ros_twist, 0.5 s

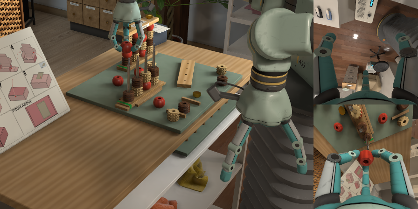R 518 -417 224, 1 0 -100, 11 99 0, 33, tips 0 -24 145, 21 12 145, -21 12 145. L 389 358 310, 0 0 -100, 0 -100 0, 142, tips 0 82 147, 71 -41 147, -71 -41 147. Base. Camera 731 1064 826, -19 -86 -48, -98 19 3

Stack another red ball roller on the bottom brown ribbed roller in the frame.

right_twist: {linear: {x: -0.002, y: 0.000, z: -0.010}, angular: {x: 0.00, y: 0.00, z: 0.00}}
right_gripper: {position: 0.018}
right_thumb: {thumb_x: 0.000, thumb_y: 0.000, thumb_z: 0.000}
right_index: {index_x: 0.000, index_y: 0.000, index_z: 0.000}
right_middle: {middle_x: 0.000, middle_y: 0.000, middle_z: 0.000}
left_twist: {linear: {x: 0.001, y: 0.000, z: 0.000}, angular: {x: 0.00, y: 0.00, z: 0.00}}
left_gripper: {position: 0.142}
left_thumb: {thumb_x: 0.000, thumb_y: 0.000, thumb_z: 0.000}
left_index: {index_x: 0.000, index_y: 0.000, index_z: 0.000}
left_middle: {middle_x: 0.000, middle_y: 0.000, middle_z: 0.000}
cmd_vel: {linear: {x: 0.000, y: 0.000}, angular: {z: 0.000}}
